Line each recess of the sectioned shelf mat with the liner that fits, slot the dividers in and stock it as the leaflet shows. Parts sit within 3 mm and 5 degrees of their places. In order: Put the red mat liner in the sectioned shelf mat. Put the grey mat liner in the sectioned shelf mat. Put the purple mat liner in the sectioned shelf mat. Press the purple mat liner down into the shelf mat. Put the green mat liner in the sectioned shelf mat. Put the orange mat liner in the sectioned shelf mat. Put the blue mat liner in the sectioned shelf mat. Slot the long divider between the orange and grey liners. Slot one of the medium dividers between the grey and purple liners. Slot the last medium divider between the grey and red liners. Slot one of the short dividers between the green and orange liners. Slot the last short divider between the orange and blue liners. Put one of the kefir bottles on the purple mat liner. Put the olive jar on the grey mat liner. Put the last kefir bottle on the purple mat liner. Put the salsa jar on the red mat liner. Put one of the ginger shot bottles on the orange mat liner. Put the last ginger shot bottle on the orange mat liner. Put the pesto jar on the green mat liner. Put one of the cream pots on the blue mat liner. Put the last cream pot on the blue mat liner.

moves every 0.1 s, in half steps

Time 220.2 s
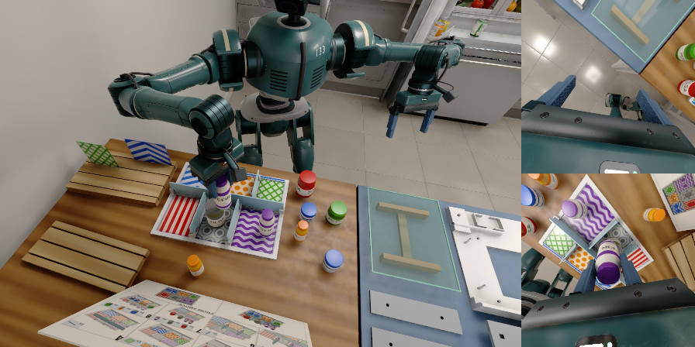C552 R483629337499600500434499425041e424597382 L616635397507596472403500478110e661604465

R586518489e553480465
R561542492e533500479
R533566496
R510580498
R500578500
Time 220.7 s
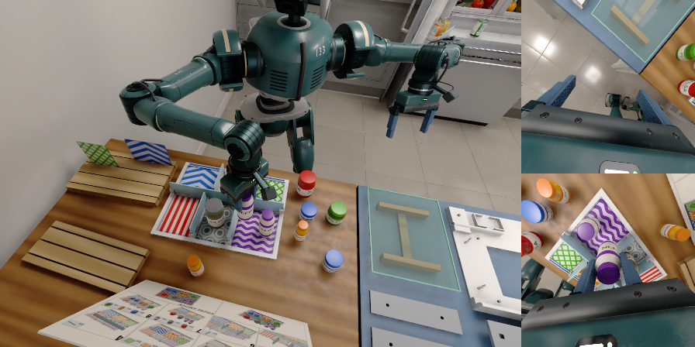C552 R494641336499600499434499425041e432598377 L616635397506596472403500478110e661604465

R498570501
R500556500
R500546500
R500524500
hold
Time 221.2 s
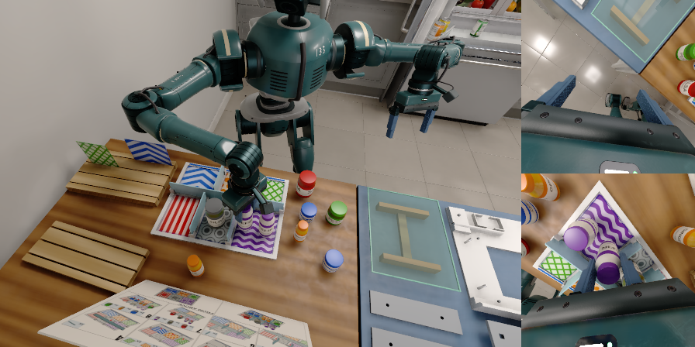C552 R494655336500600499434499425041e431603377 L616635397506596472403500478110e661604465

R500498500
hold
R500502500
R502514499
R504526500502502499500
R504528500
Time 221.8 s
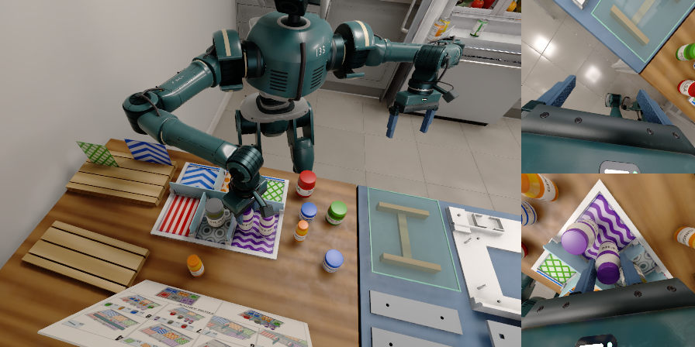C552 R494658336500600500434500425041e431605377 L616635397506596472403500478110e661604465

R500520500500500500500
R500510500
hold
hold
R500502500500500500514
R500502500500500500510
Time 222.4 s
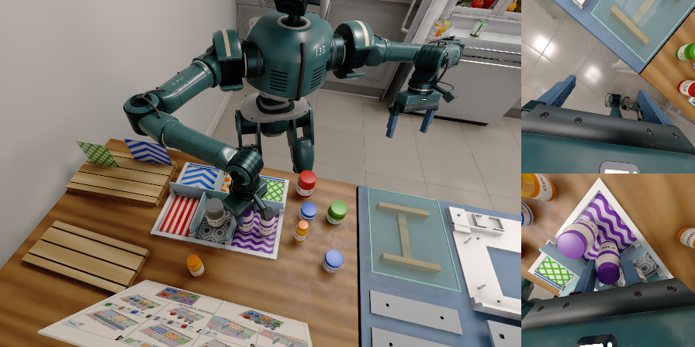C552 R494660336500600500434500425044e431606377 L616635397506596472403500478110e661604465

hold
hold
hold
hold
hold
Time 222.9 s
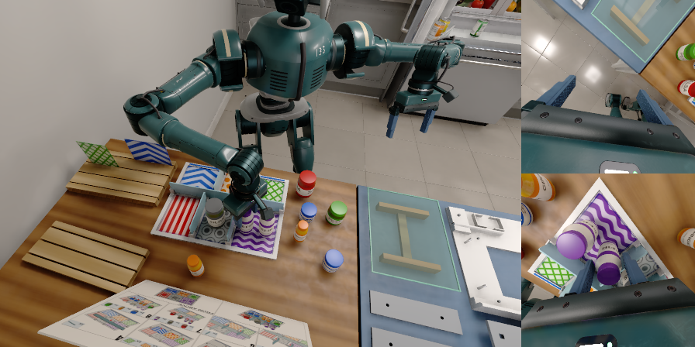C552 R494661336500600500434500425051e431606377 L616635397506596472403500478110e661604465

hold
hold
R500478500
R500454500
R500436500
R500432500
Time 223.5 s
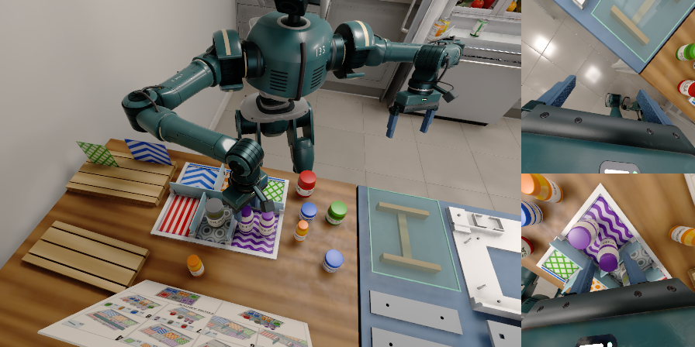C552 R494651336500600500434500425051e431603377 L616635397506596472403500478110e661604465

R503438501
R508450505
R526470518
R545486534e520484490
R568496549
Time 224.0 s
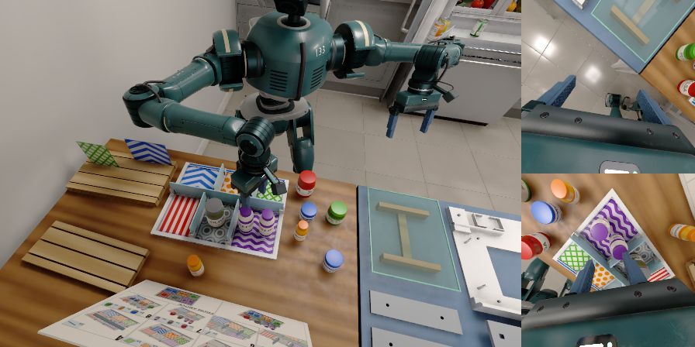C552 R501642341500600499434499425051e434598375 L616635397507596472403500478110e661604465

R582502558500500500524
R589506565
R589508565
R589508565
R589510565
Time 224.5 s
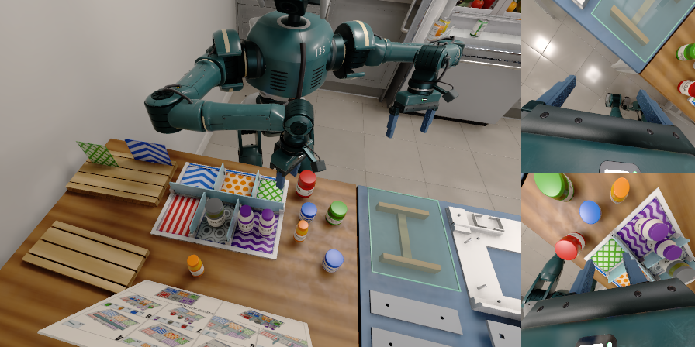C552 R524643357500600499434499425053e449597369 L616635397507596472403500478110e661604465

R586512561
R580514557
R563516547
R545520534
R524526519
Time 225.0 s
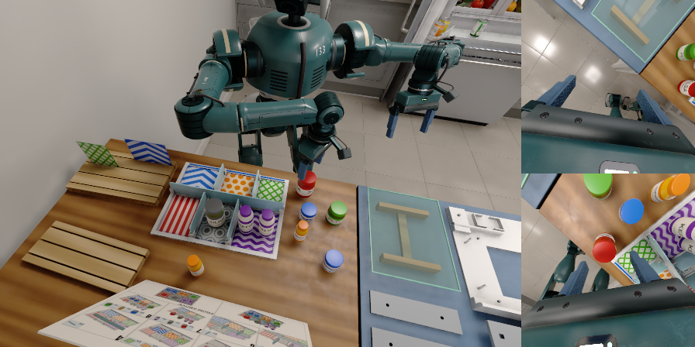C552 R541648370500600500434499425075e465597366 L616635397507596472403500478110e661604465

R511530506
R502522499
hold
hold
hold
R501518502e496502500
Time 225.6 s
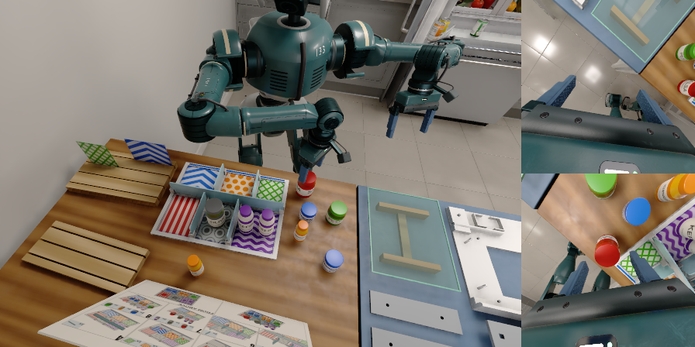C552 R541651370500600500434500425075e467600365 L616635397506596472403500478110e661604465

R501538504500500500496
R499556503
R500560500
R500552500
R500540500
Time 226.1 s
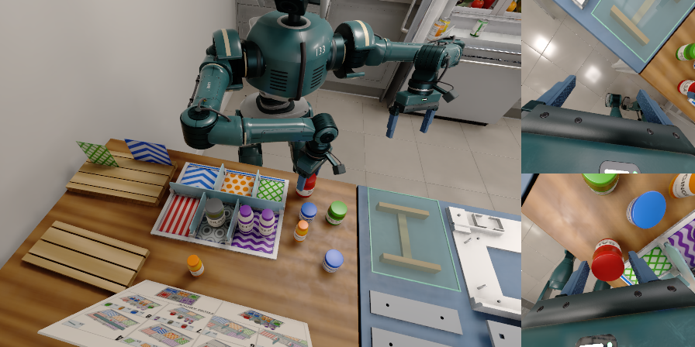C552 R542663370500600500434500425071e467605365 L616635397506596472403500478110e661604465

R500522500
hold
hold
R500500500499500498472
hold
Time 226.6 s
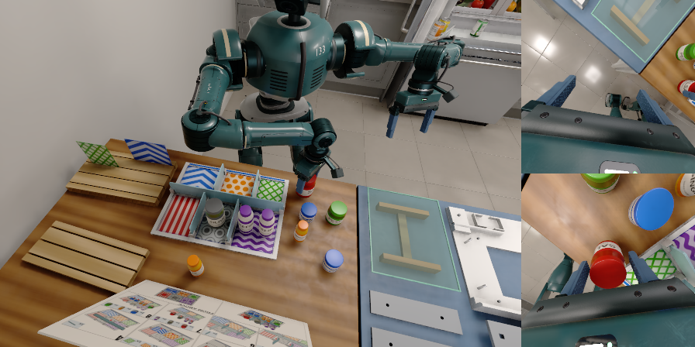C552 R542667370500600500434500425070e467607365 L616635397506596472403500478110e661604465

hold
hold
hold
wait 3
R500494500
R500486500
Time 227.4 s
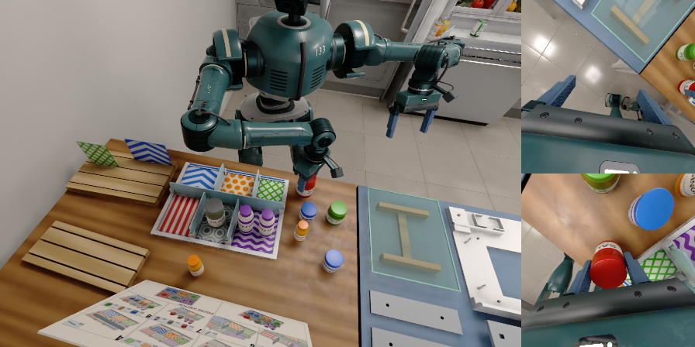C552 R542667370501600500434500425055e466607365 L616635397506596472403500478110e661604465

R500468500
R497454499
R486452497
R467460493
R440464484
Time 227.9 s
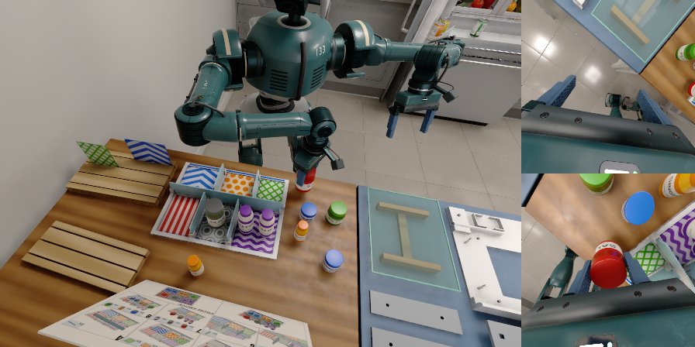C552 R538657369501600499434500425055e463602366 L616635397506596472403500478110e661604465

R417464478
R403466475
R399468477
R398468475
R398468475
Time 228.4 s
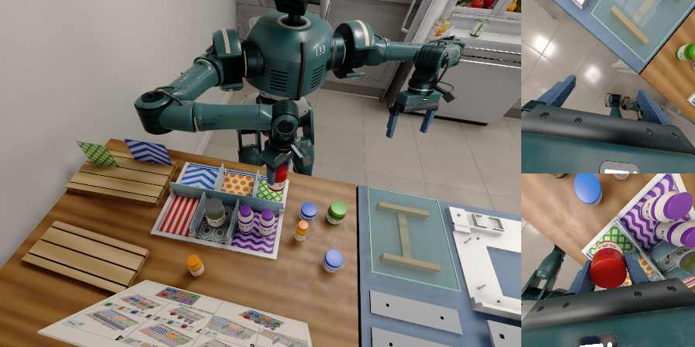C552 R514649363501600499434500425055e439600373 L616635397506596472403500478110e661604465

R398468473e418492549
R398468473e422490553
R398468473
R398468475
R396468475
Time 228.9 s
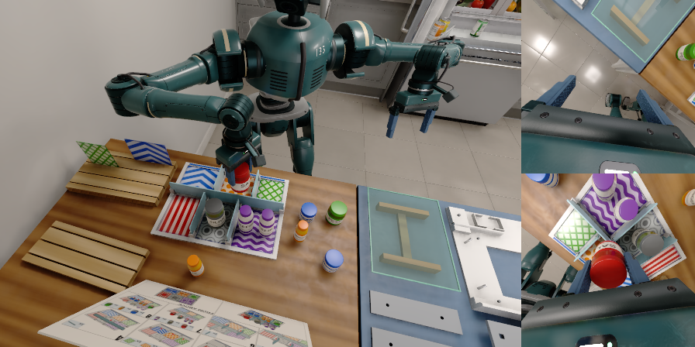C552 R490641357501600499434500425055e419599387 L616635397506596472403500478110e661604465

R396468473
R398470473
R399470472500500500500
R400478474
R401490476
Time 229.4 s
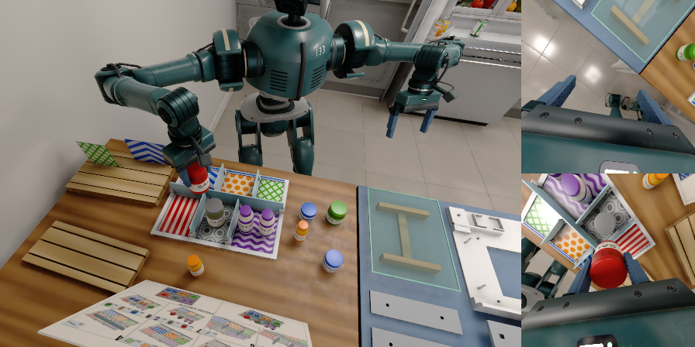C552 R460633349501600499434500425055e408600400 L616635397506596472403500478110e661604465

R412516478
R431540481
R458564490
R481576495
R496582500
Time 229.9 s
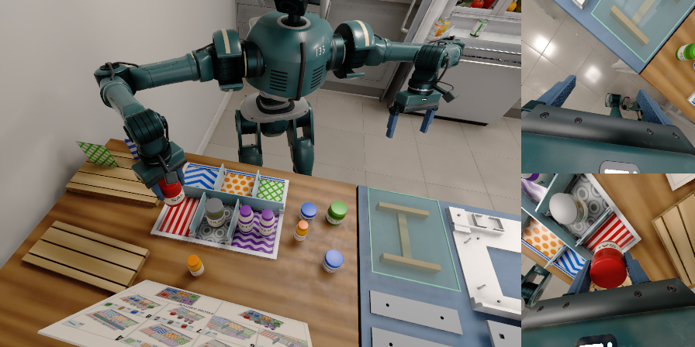C552 R445645345501600499434500425055e403604407 L616635397506596472403500478110e661604465

R500580500
R500566500
R501546502
R503522501
hold
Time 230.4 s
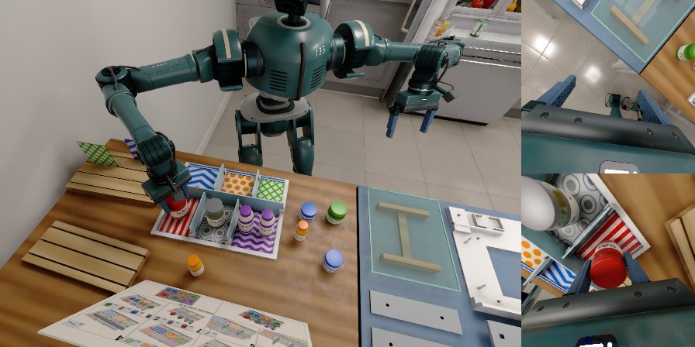C552 R445660345501600499434500425055e403606408 L616635397506596472403500478110e661604465

R500498500
R500498500
R500500500
R500510500
R500522500e499498498
R500524500e500498496
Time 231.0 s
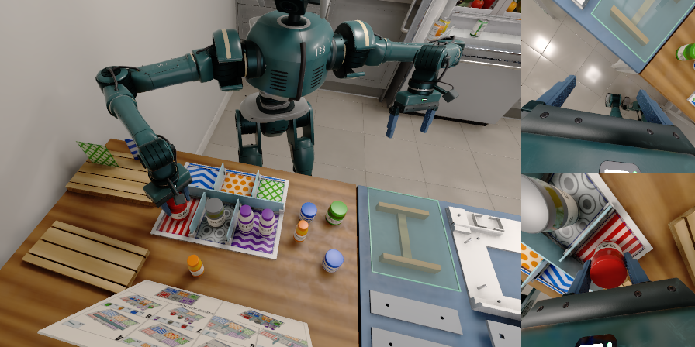C552 R445664345501600499434500425055e403606408 L616635397506596472403500478110e661604465

R500516500e500500500
R500508500
hold
hold
R500502500500500500514
R500502500500500500509
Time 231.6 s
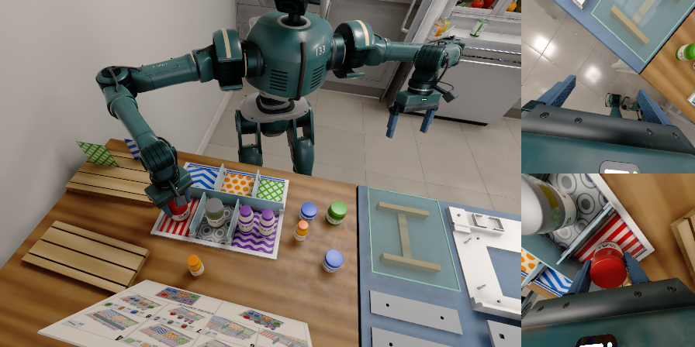C552 R445665345501600499434500425055e403606408 L616635397506596472403500478110e661604465

hold
hold
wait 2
R500476500
R500452500
R500434500
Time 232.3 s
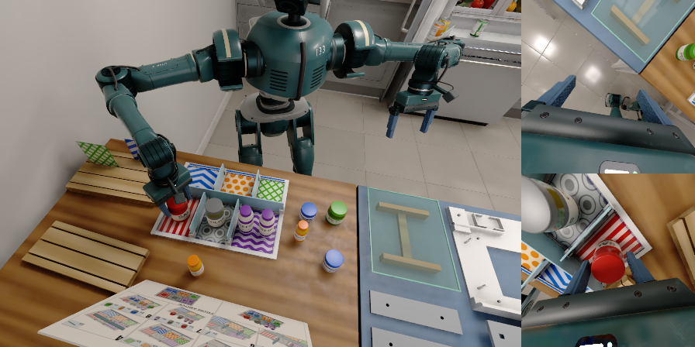C552 R445661345501600499434500425064e403606408 L616635397506596472403500478110e661604465

R500430500500502500500
R502438495499504498500
R506452487496504495500
R517468461493508492500
R527480432487514488489e519492467
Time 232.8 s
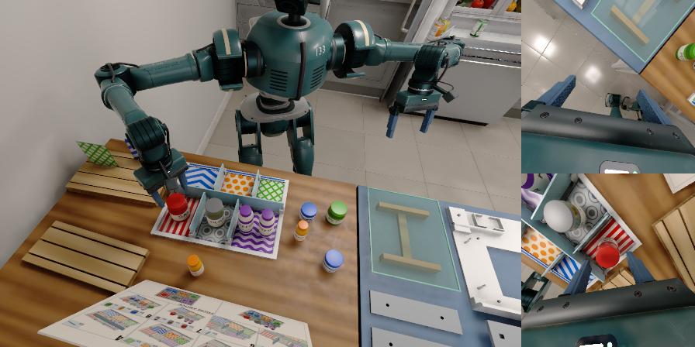C552 R446647342504600496431500428064e404604406 L616635397506596472403500478110e661604465

R540490408484516485500e529488453
R544494396481518484500
R546498390479518484500
R544502396480518486500
R536508414484516487500
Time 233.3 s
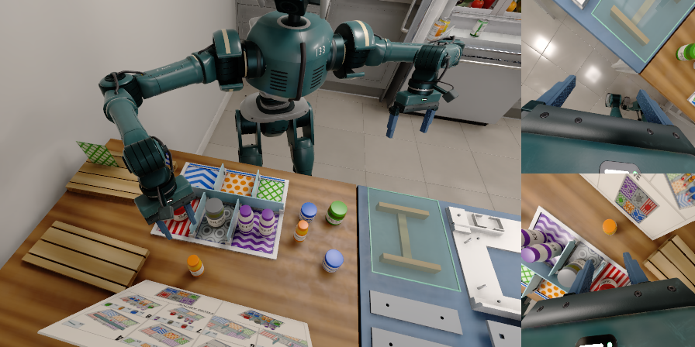C552 R457645316515597479421500439053e413603393 L616635397507596472403500478110e661604465

R525514437487512488500
R514524463491508493500
R507530485
R503522497497502499500
R502510499497500499500
